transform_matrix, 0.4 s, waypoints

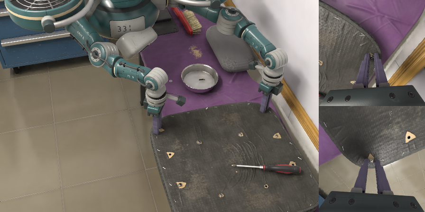R 419 33 83, 4 1 -100, 84 -54 3, 17. L 424 434 82, 4 3 -100, -52 86 0, 11. Camera 1253 -187 1170, -64 17 -75, 25 97 1
right matrix: 0.539 0.842 0.042 0.419 0.842 -0.540 0.014 0.033 0.034 0.027 -0.999 0.083; gripper: 0.017
left matrix: -0.854 -0.518 0.042 0.424 -0.518 0.855 0.025 0.434 -0.049 0.000 -0.999 0.082; gripper: 0.011

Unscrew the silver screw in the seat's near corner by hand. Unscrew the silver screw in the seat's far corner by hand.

right matrix: 0.575 0.817 0.044 0.419 0.817 -0.576 0.024 0.037 0.046 0.022 -0.999 0.081; gripper: 0.000
left matrix: -0.874 -0.484 0.049 0.424 -0.483 0.875 0.029 0.435 -0.057 0.002 -0.998 0.081; gripper: 0.000
